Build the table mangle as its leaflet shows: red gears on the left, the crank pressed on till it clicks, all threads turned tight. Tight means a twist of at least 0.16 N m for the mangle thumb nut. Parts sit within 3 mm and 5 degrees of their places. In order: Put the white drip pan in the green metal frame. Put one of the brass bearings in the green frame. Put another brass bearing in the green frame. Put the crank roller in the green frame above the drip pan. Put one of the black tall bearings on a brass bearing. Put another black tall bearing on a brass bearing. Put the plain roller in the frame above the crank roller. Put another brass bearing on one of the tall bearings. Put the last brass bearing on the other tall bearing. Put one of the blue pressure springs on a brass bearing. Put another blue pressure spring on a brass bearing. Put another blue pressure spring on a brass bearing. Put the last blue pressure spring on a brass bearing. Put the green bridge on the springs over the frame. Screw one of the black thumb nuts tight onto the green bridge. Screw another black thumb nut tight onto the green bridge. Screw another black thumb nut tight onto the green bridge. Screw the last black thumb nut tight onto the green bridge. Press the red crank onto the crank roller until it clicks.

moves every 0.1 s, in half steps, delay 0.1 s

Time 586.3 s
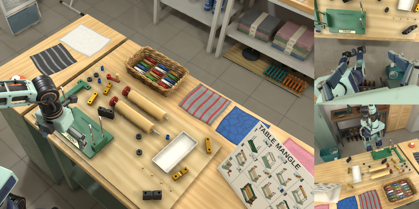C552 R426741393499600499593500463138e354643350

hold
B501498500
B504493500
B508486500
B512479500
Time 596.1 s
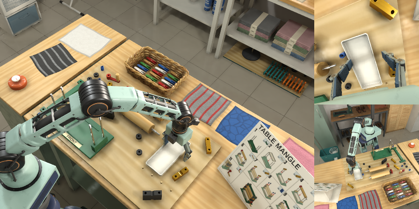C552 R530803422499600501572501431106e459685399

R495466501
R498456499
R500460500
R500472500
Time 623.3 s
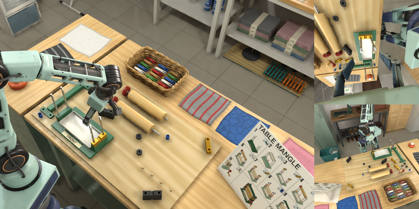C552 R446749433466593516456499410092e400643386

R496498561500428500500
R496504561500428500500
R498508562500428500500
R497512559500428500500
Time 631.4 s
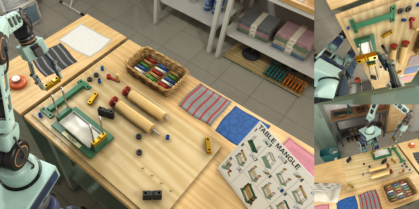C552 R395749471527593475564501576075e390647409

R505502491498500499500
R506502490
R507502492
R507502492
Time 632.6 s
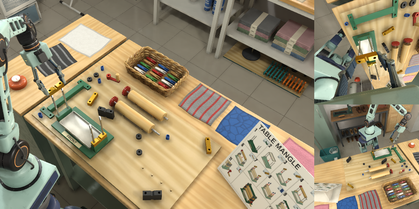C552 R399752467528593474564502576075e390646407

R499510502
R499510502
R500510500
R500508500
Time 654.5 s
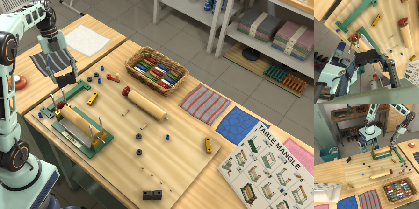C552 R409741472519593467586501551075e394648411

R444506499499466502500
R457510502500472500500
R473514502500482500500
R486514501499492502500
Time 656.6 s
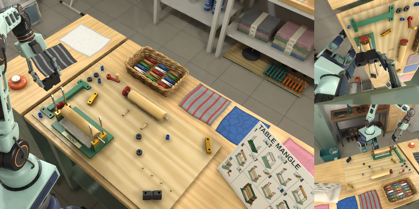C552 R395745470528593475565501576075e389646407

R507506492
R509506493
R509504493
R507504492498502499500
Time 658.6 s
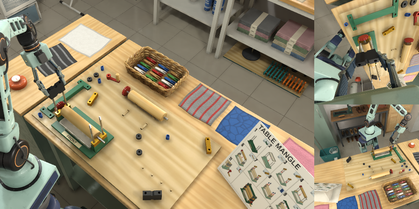C552 R398754467528592474565502576075e390647408

hold
hold
R500520500
R500542500
R500562500
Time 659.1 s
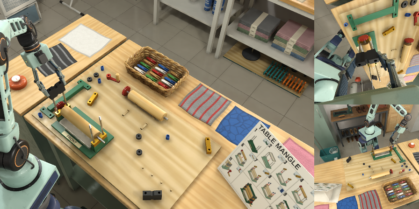C552 R399757467528592474566502576075e390648411

R499570502
R500572500
R499564502503500499500
R499554502
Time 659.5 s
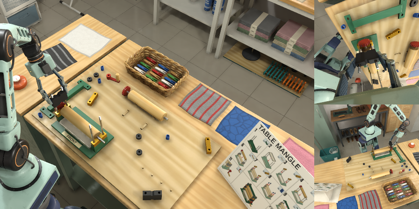C552 R399770467528592474566502576075e392651417

R499542502
R499530502
R499520502
hold
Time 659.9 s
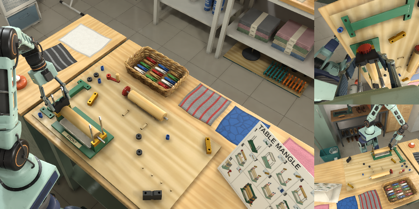C552 R399781467529592474565501576075e392654423

R499502502
hold
hold
R500500500
R500500500500500500513
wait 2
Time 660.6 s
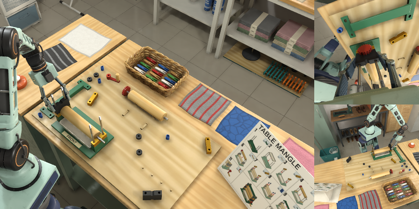C552 R399781467528592474565501576076e392654423

hold
hold
hold
R500482500
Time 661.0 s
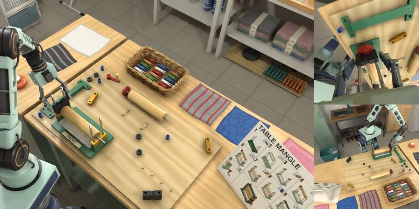C552 R399781467528592474565501576088e392654423

R501458498
R505432496
R512414488500502500504
R528412473500508500500
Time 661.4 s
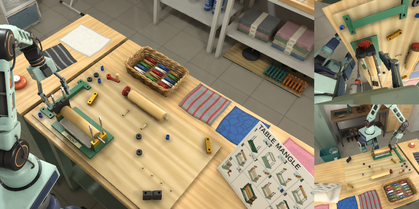C552 R400768466528593474566501575089e391649414

R547420456500512500500
R563440445500514500500
R571454436498516499500
R576468431498516499500
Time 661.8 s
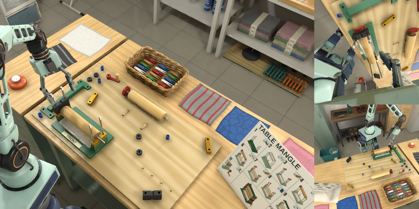C552 R410755457526593473572500570092e391645401

R579478431498516499500
R580488429498518499500
R580492429498518499500
R580496429498518499500
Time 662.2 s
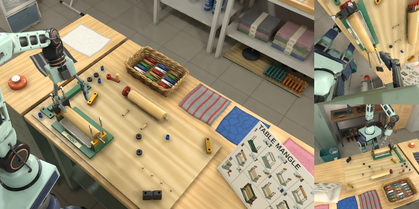C552 R430750440521593469581501558092e390642388

R578500428498518499500
R579506431499516497500
R580510429499516497500
R581512427499518497500
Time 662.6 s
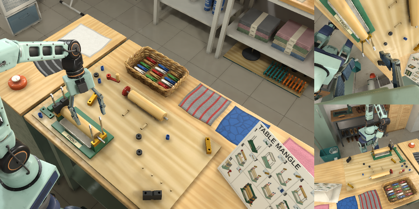C552 R447751424517593467588501547092e391641385

R579514431498518499500
R578516432498516499500
R579520431499516497500
R579524431501516498500
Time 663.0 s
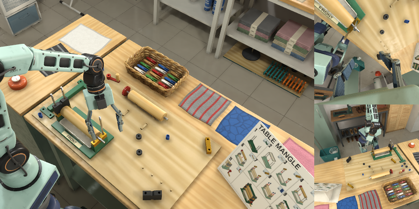C552 R464755409512593465594501535092e397642387

R576526431501516498500
R578530432499516497500
R575532433499516497500
R574538435499516497500
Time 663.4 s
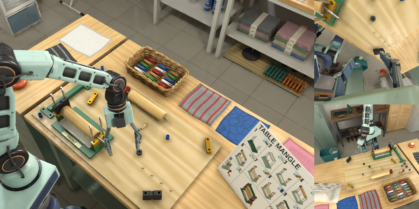C552 R479760396508593464597501524092e405644390

R576542436499516497500e572526513
R572548438498514499500
R568554441499514497500
R560558450501512498500
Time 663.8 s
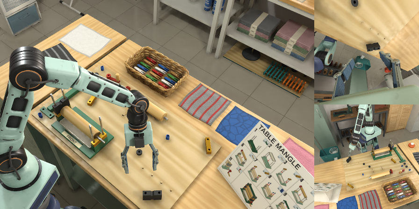C552 R495770381504593462599501512092e421650394

R550560455501510498500
R537558469499508497500
R522552483499504497500
R510538495
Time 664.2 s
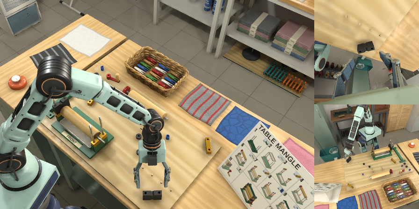C552 R505784373501593463600500505092e438660395

R504528498
hold
R500504500
hold
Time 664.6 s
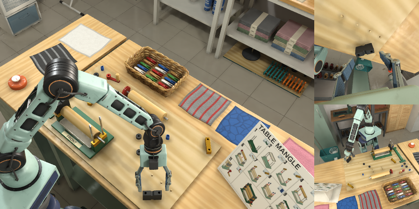C552 R505788372502593463600500505092e440662396

hold
R497518498499502502500
R495538497
R497550498
R498548499
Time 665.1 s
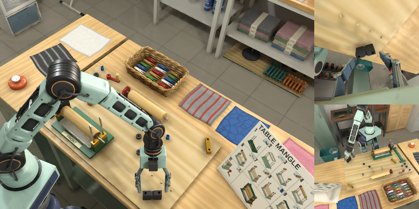C552 R505793372501593462600501504092e443665397

R498538499
R500526500
hold
hold
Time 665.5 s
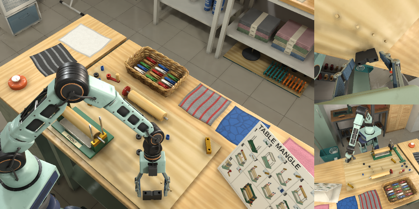C552 R504801372501592462600501504092e446669399

R500500500500500500474
hold
R500500500
hold
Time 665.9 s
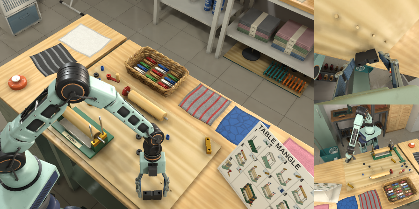C552 R504801372501592462600501504082e446669399

hold
hold
hold
hold
R500480500
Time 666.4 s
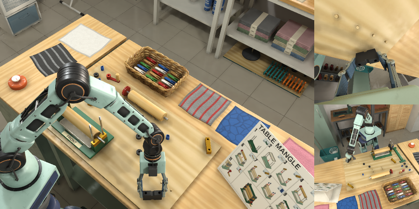C552 R504801372501592462600501504075e446669399

R499460502
R490440508500510500500
R481426516500524500500
R465420531500542500500
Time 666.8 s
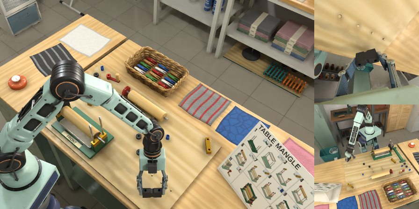C552 R504793372500593462600500501075e442665397

R453424544500556500500
R446430551500566500500
R442438554502570501500
R442446554501572503500
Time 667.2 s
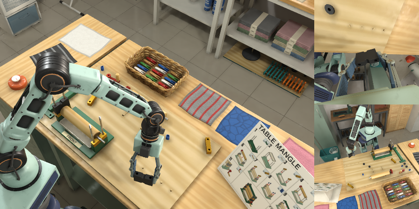C552 R493775382485593466590499457075e432657399

R442450554501572503500
R442454554502572501500
R444456555500572500500
R444458555500572500500
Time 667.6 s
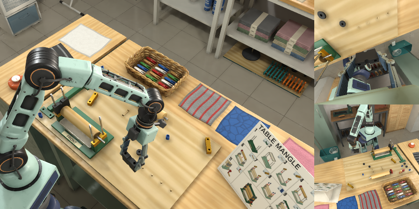C552 R482765392471593476562499421075e427655399

R444460555502572501500
R444462555502570501500
R444462555502570501500
R444464555502570501500
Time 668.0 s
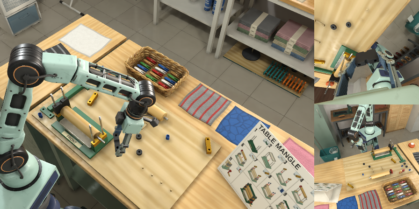C552 R470756404463593494513499401075e418650396

R446464551501568503500
R453468547501564503500
R458472543502556501500
R465478535502546501500
